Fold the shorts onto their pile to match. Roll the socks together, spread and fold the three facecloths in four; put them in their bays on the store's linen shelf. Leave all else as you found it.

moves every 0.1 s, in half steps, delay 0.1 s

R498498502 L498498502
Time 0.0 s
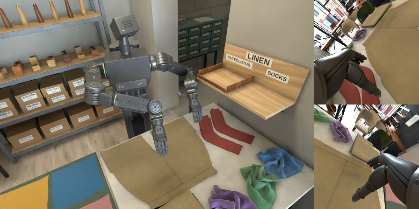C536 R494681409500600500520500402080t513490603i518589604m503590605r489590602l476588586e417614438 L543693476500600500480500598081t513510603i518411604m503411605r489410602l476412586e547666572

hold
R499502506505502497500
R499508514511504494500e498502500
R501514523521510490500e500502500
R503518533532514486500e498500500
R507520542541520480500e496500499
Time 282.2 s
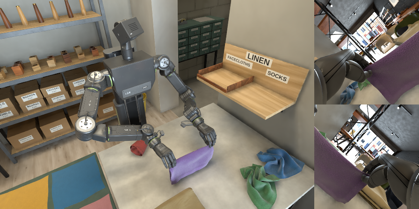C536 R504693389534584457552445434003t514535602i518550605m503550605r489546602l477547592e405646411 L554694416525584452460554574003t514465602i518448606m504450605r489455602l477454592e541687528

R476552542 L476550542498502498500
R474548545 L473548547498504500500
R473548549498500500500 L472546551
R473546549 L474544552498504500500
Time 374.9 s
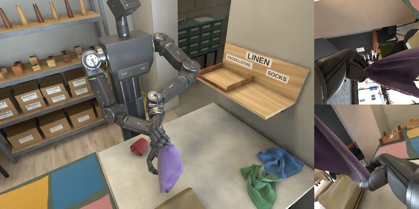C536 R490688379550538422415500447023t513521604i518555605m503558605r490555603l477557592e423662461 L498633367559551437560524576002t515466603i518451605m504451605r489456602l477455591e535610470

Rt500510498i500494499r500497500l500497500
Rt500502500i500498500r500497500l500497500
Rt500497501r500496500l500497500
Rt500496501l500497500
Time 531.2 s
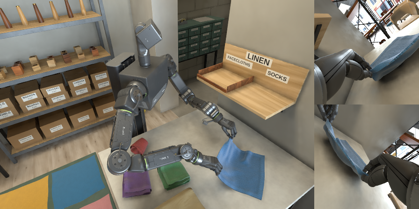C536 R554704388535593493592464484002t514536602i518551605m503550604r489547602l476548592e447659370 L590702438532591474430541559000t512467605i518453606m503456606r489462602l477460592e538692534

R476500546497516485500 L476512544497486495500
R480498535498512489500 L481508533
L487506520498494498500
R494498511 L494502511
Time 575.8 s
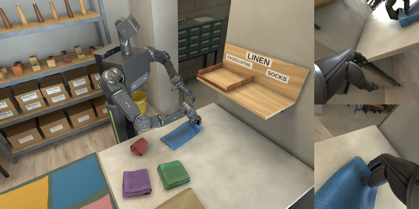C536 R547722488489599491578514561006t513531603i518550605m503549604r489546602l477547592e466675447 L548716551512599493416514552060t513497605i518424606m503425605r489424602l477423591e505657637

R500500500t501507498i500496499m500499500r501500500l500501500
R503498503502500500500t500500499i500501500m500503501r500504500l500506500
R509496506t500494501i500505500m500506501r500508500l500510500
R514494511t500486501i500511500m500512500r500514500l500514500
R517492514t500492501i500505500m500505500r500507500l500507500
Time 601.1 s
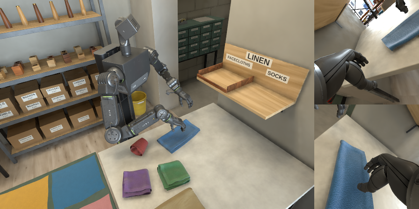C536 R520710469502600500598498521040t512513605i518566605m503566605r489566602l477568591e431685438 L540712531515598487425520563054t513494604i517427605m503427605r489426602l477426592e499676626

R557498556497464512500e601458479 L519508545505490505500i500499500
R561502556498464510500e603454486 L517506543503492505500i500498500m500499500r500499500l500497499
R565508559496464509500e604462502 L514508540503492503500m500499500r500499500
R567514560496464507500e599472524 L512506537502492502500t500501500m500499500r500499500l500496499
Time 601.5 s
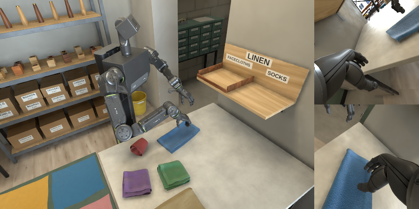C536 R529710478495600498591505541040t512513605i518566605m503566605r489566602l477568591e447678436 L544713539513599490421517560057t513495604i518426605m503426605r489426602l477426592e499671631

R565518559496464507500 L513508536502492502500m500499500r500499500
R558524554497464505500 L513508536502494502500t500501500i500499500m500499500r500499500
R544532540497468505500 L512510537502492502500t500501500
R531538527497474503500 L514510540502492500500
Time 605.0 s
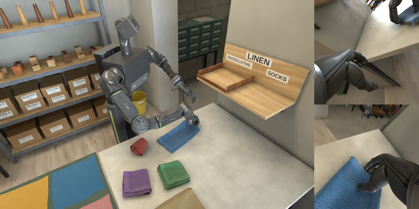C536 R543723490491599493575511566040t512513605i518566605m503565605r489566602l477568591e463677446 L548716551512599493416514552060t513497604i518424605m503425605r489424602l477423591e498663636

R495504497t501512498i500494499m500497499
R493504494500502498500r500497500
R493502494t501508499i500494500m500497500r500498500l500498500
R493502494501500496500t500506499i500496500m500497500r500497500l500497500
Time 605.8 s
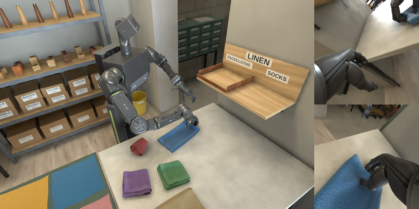C536 R542723488493600494575510565018t513526603i518556604m503559605r489556602l477558591e461678445 L548716551512599493416514552060t513497604i518424605m503425605r489424602l477423591e498663636

R495504497t500505499i500498500m500498500r500498500l500498500
R495504497m500498500r500498500l500498500
R495504497i500498500
R495502497t500504500m500498500r500498500l500498500
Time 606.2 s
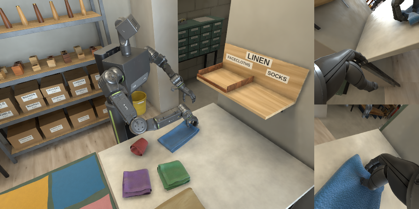C536 R541723488493600494575510565014t513528602i518554604m504556605r489554602l477556591e460678445 L548716551512599493416514552060t513497604i518424605m503425605r489424602l477423591e498663636

R495504497i500498500
R495504497t500504500i499497500m500498500r500498500l500498500
R493504496r500498500
Rt500504499i500496499m500498499r500497500l500498500
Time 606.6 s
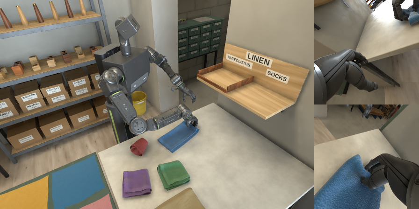C536 R541723488493600494575509565011t513530603i517554605m503555605r489553602l477553591e460678444 L548716551512599493416514552060t513497604i518424605m503425605r489424602l477423591e498663636

R493504496t500504499m500497499
Rl500498500
R495504497m500498500
R495504497
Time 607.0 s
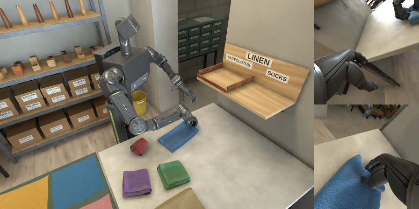C536 R540723487493600494575509565009t513532602i518553604m503554605r489551603l477551591e459678444 L548716551512599493416514552060t513497604i518424605m503425605r489424602l477423591e498663636

hold
Rt500503499i500496499r500498500
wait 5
R495492497
R493478494502500498500
R490460492503500497500m500498500
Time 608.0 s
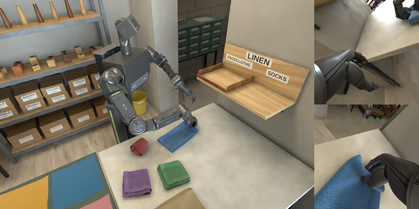C536 R540723487493600494575509565009t513532602i518553604m503553605r489550603l477551591e459678444 L548716551511599493416514552060t513497604i518424605m503425605r489424602l477423591e498663636

R486446489506500493500
R481440486508500492500
R476438480511500488500t500504499
R469440475511500486500l500499500
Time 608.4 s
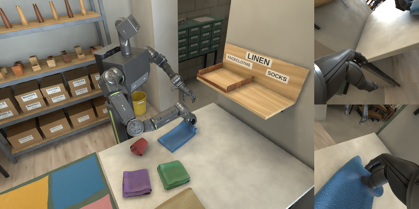C536 R538715485497600497576505565008t513531602i518552604m503553605r489549603l477551591e456677440 L548716551511599493416514552060t513497604i518424605m503425605r489424602l477423591e498663637

R466444470513500487500
R460452467513500487500
R458460466514500485500
R453468463514500485500
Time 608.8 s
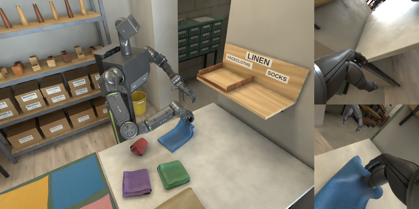C536 R532706480505600505576493565008t513532602i518552604m503553605r489549603l477550591e446675433 L548716551511599493416514552060t513497604i518424605m503425605r489424602l477423591e498663637

R452472459514500483500
R448476456516500483500
R447480454516500483500
R445486453516500481500
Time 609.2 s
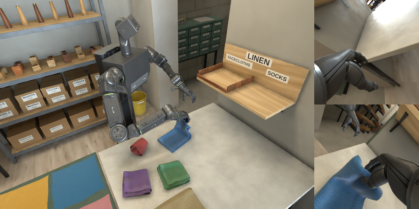C536 R525701474515598513574480564008t513532602i518552604m503553605r489549603l477550591e433674427 L548716551511599493416514552060t513497604i518424605m503425605r489424602l477423591e498663637

R446494455516500481500
R446502457516498481500
R448510456516498481500
R448518458516500481500
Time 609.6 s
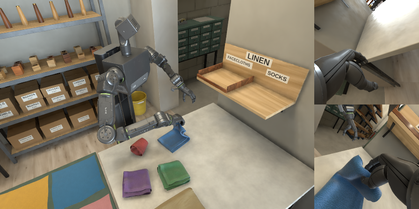C536 R517701467525594522571467562008t513532602i518552604m503553605r489549603l477550591e419671424 L548716551512599493416514552060t513497604i518424605m503425605r489424602l477423591e498663637

R450526458516500481500
R457526464514500483500
R468522470511500486500
R479514483
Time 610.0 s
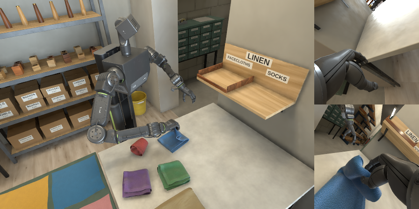C536 R510705461534589530567455559008t513532602i518552604m503553605r489549603l477550591e408670425 L548716551512599493416514552060t513497604i518424605m503425605r489424602l477423591e498663636

R490508492
hold
hold
hold
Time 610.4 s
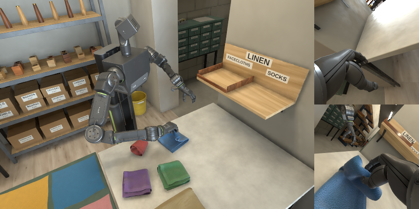C536 R509706460535588531567453558008t513532602i518552604m503553605r489549603l477550591e407670425 L548716551512599493416514552060t513497604i518424605m503425605r489424602l477423591e498663636

hold
hold
hold
R500498502
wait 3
R493504496502500498500
R486510491503502497500
R477520485506502493500
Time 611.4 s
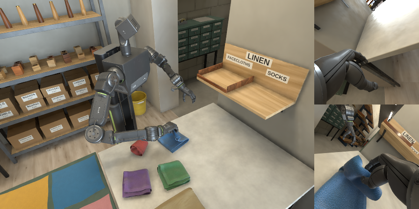C536 R509706460536588532566452558008t513532602i518552604m503553605r489549603l477550591e406670425 L548716551512599493416514552060t513497604i518424605m503425605r489424602l477423591e498663636

R472526479506502491500
R470530479508500492500
R472532479508500492500
R474534480506500491500
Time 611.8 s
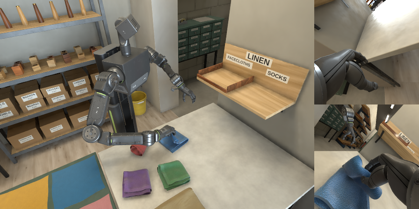C536 R504711457540585535564447555008t513532602i518552604m503553605r489549603l477550591e401672429 L548716551512599493416514552060t513497604i518424605m503425605r489424602l477423591e498663636

R476536480506500493500
R479532485503500495500
R484524488503500497500
R491514494
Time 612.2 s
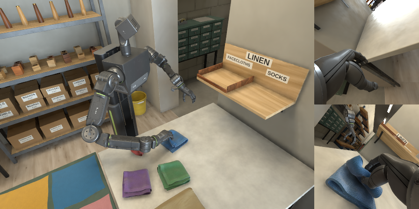C536 R502715454543582537563443554008t513532602i518552604m503553605r489549603l477550591e399675432 L548716551512599493416514552060t513497604i518424605m503425605r489424602l477423591e498663636

R495506497
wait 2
Ri499496499
hold
R498498500t500502500i500498500m500500499r500501500l500501501
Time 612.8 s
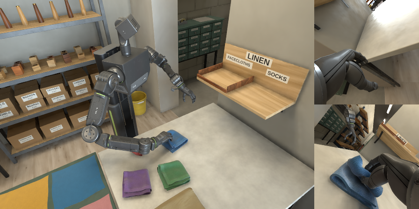C536 R501717453543582537562443554008t513532602i517552604m503553605r489549603l477550591e399675433 L548716551512599493416514552060t513497604i518424605m503425605r489424602l477423591e498663636

R497496497t500494501i500504501m500505500r500507500l500507501
R491494494t500490502i500506501r500508500l500508500
R488494491t500483502i500512501m500511501r500513499l500512500
R484494488t500492501i500505500m500503500r500505499l500506500
R483494486500498498500t500491500i500507500m500506500r500507500l500508500
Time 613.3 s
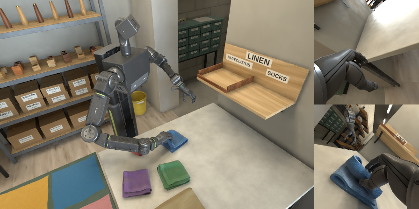C536 R500716452543582537562443554029t513519605i518560606m503561605r489560602l476561592e397674432 L548716551512599493416514552060t513497604i518424605m503425605r489424602l477423591e498663636

R481496484t500498500i500501500m500501500r500502500l501503500e489486494
R479496485t500495500i500504500m500505500r500505500l500505500e487486493
R481498486500500500500t500497500m500503500
R482496488t500497500i500503500m500503500r500503500l500503500
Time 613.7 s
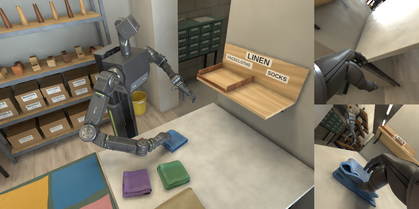C536 R497715450544582538561442554037t513514605i518564606m503565605r489565602l477567592e395673431 L548716551512599493416514552060t513497604i518424605m503425605r489424602l477423591e498663636

R486494489t500498500i500502500m500502500r500502500
R488492491498500502500
R487492493497500503500t500498500i500502500r500502500l500501500
R489488494497500503500t500499500m500501500
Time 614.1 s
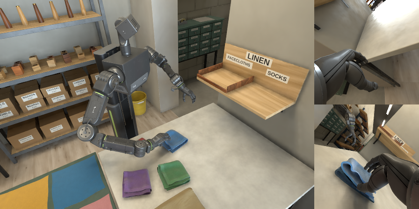C536 R495715448543582538562443554042t512512605i518566606m503567605r489567602l477569592e394671431 L548716551512599493416514552060t513497604i518424605m503425605r489424602l477423591e498663636

R491486494497500503500t500499500m500501500l500502500
R491482494497500503500t500499500i500501500m500501500
R491480494497500503500i500501500m500501500r500501500
R493478496497500503500t500499500m500501500
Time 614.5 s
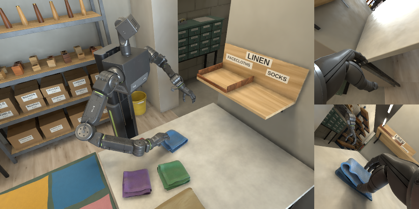C536 R493713447542583536563445555044t512511605i518568606m503568605r489569602l477571592e393669429 L548716551512599493416514552060t513497604i518424605m503425605r489424602l477423591e498663636

R493476496497500503500t500498500i500501500m500502500r500501500l500501500
R495476497497500503500i500501500
R495474497497500503500i500502500r500502500l500501500
R494472499497500503500
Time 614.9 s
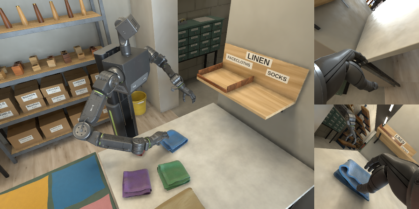C536 R492710446540585535564447556047t512509605i518569606m503570605r489569602l477572592e392665427 L548716551512599493416514552060t513497604i518424605m503425605r489424602l477423591e498663636

R496472499497500503500t500499500m500501500
R498476500
R498484500498500502500
hold
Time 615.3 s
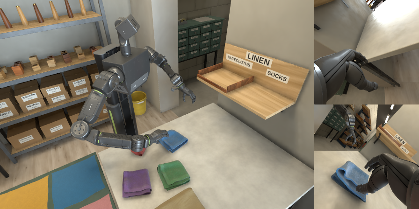C536 R492705446538586533565449556049t512508605i518570606m503570605r489571602l477572592e391662425 L548716551512599493416514552060t513497604i518424605m503425605r489424602l477423591e498663636

hold
hold
hold
R500500502 L500496502
Re504494501 L500490502e500490500
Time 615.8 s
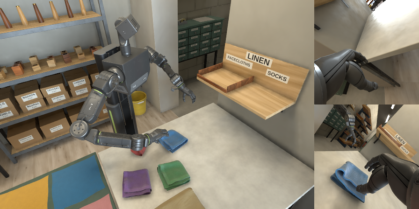C536 R492705445538587533565450557050t512508605i518570606m503571605r489571602l477572592e391661425 L548716551512599493416514552060t513497604i518424605m503425605r489424602l477423591e498663636

Re505492503 L498482502e500482500
Re505488507 L498474500e500474500
Re506486511 L498466500e500466500
Re507484514 L500458500e500460500
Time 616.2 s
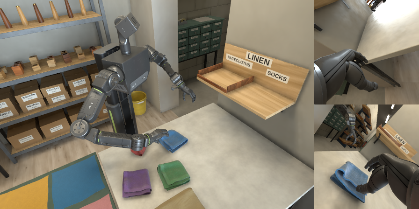C536 R492705445538586533565450557050t512508605i518570606m503571605r489571602l477572592e391659426 L548713551512599493416514552060t513497604i518424605m503425605r489424602l477423591e498660636

Re509482516 L500452502e498454500
R498502502e511480517 L498450502e498450500
Re512478519 L498446502e500446500
Re512476519 L498444502e500444500
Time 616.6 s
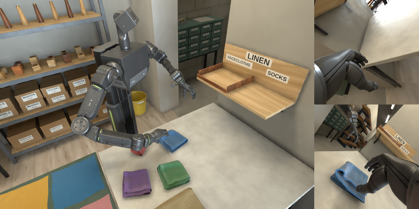C536 R492705445538586533565450557050t512508605i518570606m503571605r489571602l477572592e392657428 L548706551512599493416514552060t513497604i518424605m503425605r489424602l477423591e498654636

Re514474519 L498442502e500444500
R498498502e514474519 L498444502e500444500
Re514474519 L498446500e500446500
Re515476518 L500450500e500450500
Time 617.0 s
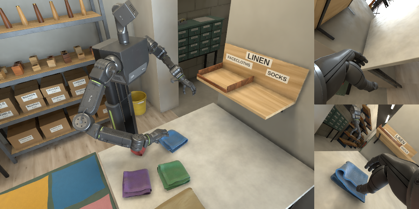C536 R492705445538586533565450557050t512508605i518570606m503571605r489571602l477572592e394653431 L548697551512599493416514552060t513497604i518424605m503425605r489424602l477423591e498645637

Re513476515 L500454500e500454500
Re512480513 L500462502e500462500
Re510484510 L498468502e500468500
L498476502e500478500
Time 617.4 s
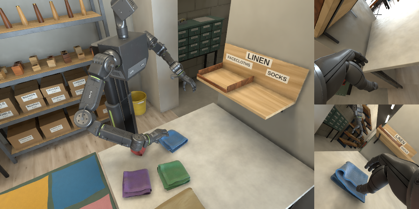C536 R492705446538586533565450557050t512508605i518570606m503571605r489571602l477572592e397650434 L548690551512599493416514552060t513497604i518424605m503425605r489424602l477423591e498637636

R498496502 Le500486500
hold
hold
hold
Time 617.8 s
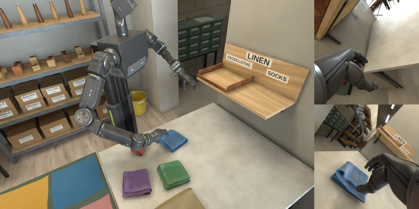C536 R492705446538587533565450557050t512508605i518570606m503571605r489571602l477572592e397648435 L548688551512599493416514552060t513497604i518424605m503425605r489424602l477423591e498634636

R500498500
B505503504
B516510513
B529518524
B537523531
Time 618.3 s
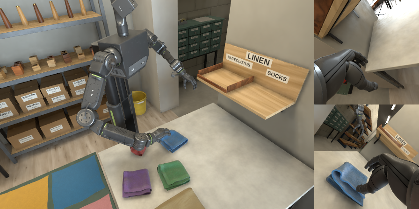C536 R500704447538586534563449559050t512508605i518570606m503571605r489571602l477572592e408648433 L553687555513599493414514549060t513497604i518424605m503425605r489424602l477423591e501634639

B537523532
B529518525
B514509512
hold
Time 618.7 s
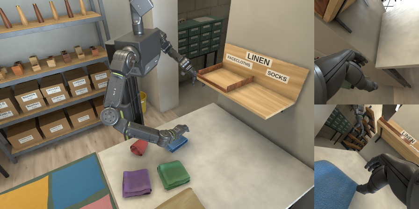C536 R524705453534587536560450563050t512508605i518571606m503571605r489571602l477572592e428648432 L569689563511599494411513543060t513497604i518424605m503425605r489424602l477423591e508634643

hold
hold
hold
R510502500
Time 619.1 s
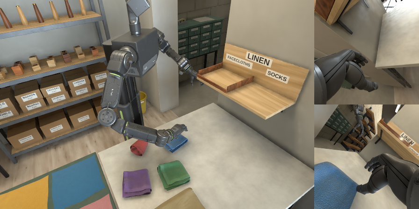C536 R521704452535586536559450563050t512508605i518571606m503571605r489571602l477572592e429648432 L566687563513599494411514543060t513497604i518424605m503425605r489424602l477423591e508634643

hold
hold
L494496501
hold
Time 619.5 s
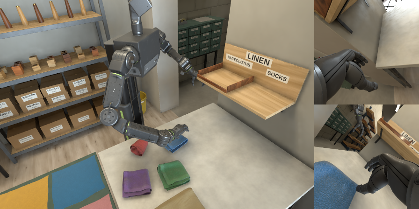C536 R521704453534587536559450563050t512508605i518571606m503571605r489571602l477572592e429648432 L567688563512599494411514543060t513497604i518424605m503425605r489424602l477423591e508634643

hold
hold
hold
hold
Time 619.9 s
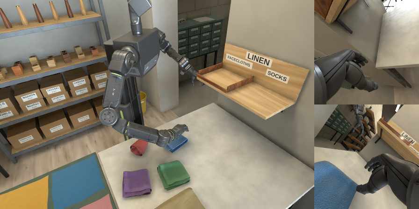C536 R522705453534587536559450563050t512508605i518571606m503571605r489571602l477572592e429648432 L567688563512599494411514543060t513497604i518424605m503425605r489424602l477423591e508634643

R491498504495502505500t500498500i500502500m500502500r500502500l500502500
R482500506489504512500t500497500i500503500m500503500r500503500l500503499
R475502511482508518500t500494500i500506500m500506500r500506500l500505498
R468504514476510523500t500497500i500503500m500503500r500503500l501502499
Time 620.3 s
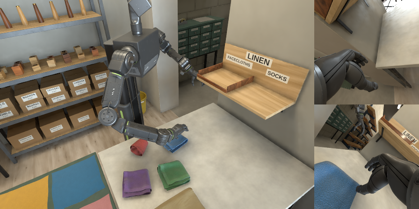C536 R520705453530590532563456564056t512505605i518574606m503574605r489574602l477574592e427645430 L567688563512599494411514543060t513497604i518424605m503425605r489424602l477423591e508634643

R466508517474510527500t500493500i500507500m500507500r500507500l500506498
R465512519473510529500t500496500i500503500m500503500r501503500
R469514520473510529500t500492500i500507500m500507500r501507500l500506497
R471518518473510529500t500496500i500503500m500504500r500503500l500505498
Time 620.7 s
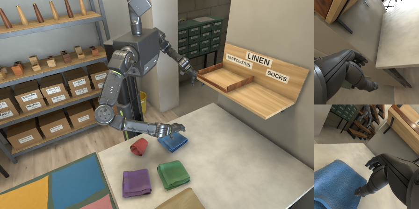C536 R514707455517597516572477566069t512498605i518580606m503580605r490580602l477579590e426638424 L567688563512599494411514543060t513497604i518424605m503425605r489424602l477423591e508634643

R473526519475510529500t501495500i500505500m500506500r500506500l499506497
R476536517476508527500
R483544513481506520500
R490548506t500499500
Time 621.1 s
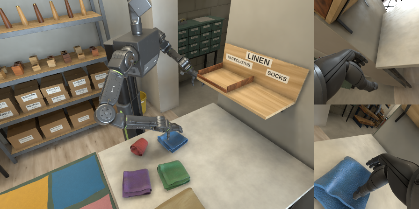C536 R510712458503600503577496564079t513494605i518585606m503585605r490586602l477583588e427638424 L567688563512599494411514543060t513497604i518424605m503425605r489424602l477423591e508634643

R495542503
R498534500497500503500
R498520502l500502499
R498510500
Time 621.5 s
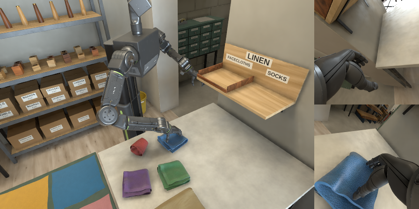C536 R509719458500600500577500564080t513493604i518585606m503586605r490586602l477583588e429641426 L567688563512599494411514543060t513497604i518424605m503425605r489424602l477423591e508634643

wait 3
R500502500
Ri500500499
Rm501500500
R498502500i499501499
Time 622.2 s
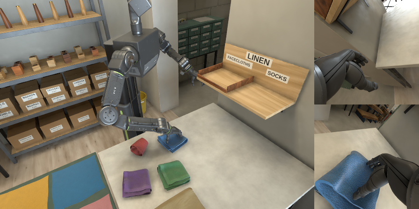C536 R509719458500600500577500564079t513493604i518584606m503586605r490586602l477585588e429642426 L567688563512599494411514543060t513497604i518424605m503425605r489424602l477423591e508634643

hold
R498504500i500503498
Ri500504498
Ri500504497
Ri500505497
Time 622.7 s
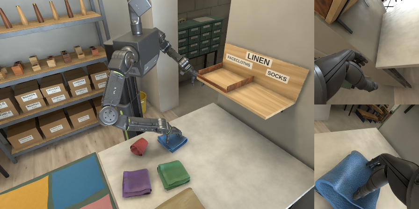C536 R509719458500600500577500564079t513493604i517584606m504586605r490586602l477585588e429642426 L567688563512599494411514543060t513497604i518424605m503425605r489424602l477423591e508634643

Ri500505497m500499500r499500500
R500504500
Ri501502500
Ri501500501
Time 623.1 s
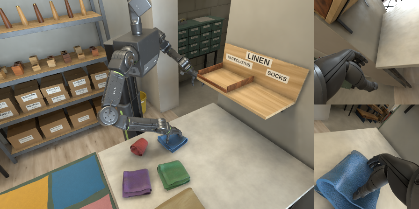C536 R509720458500600500577500564080t513493604i517589603m504586605r489586602l477585588e429642426 L567688563512599494411514543060t513497604i518424605m503425605r489424602l477423591e508634643

R498502502i501499501
Ri500498501r500499500
Ri500498501
Ri500498501
Ri500497501
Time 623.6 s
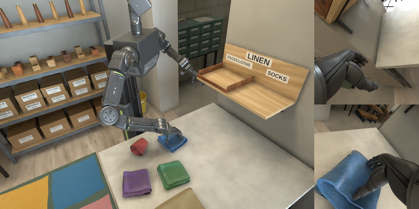C536 R509720458500600500577500564080t513493604i518587605m503585605r490586602l477585588e429642426 L567688563512599494411514543060t513497604i518424605m503425605r489424602l477423591e508634643

Ri500497501
Ri500497501
R498504500r499500500
Rm500501501
Ri500498501r499501500
hold
R498504500
Ri499497501
